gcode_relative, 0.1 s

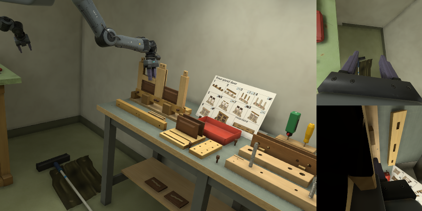R 459 -594 1001, -12 -23 -97, 88 -48 0, 25. L 454 394 1038, 57 23 -79, 68 -67 30, 58. Base. Camera -1214 -1075 1452, 91 23 -34, 28 -95 12

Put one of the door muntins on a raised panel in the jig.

T1 G91 G1 X0.0 Y0.0 Z0.0 A0.0 B0.0 C0.0 S0.0
